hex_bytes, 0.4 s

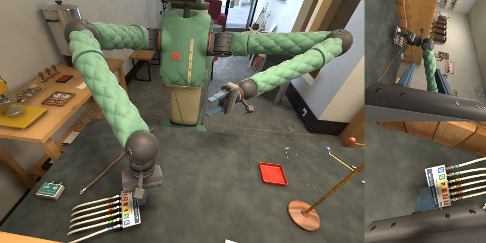R -113 557 253, -8 97 -23, -94 -15 -30, 0. L 111 363 502, -79 0 -62, 0 -100 0, 50. Camera 1407, 2 65 76, 100 -3 0

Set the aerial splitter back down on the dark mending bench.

82F8516998008007FEA2E7F57FC81F8008028008AB
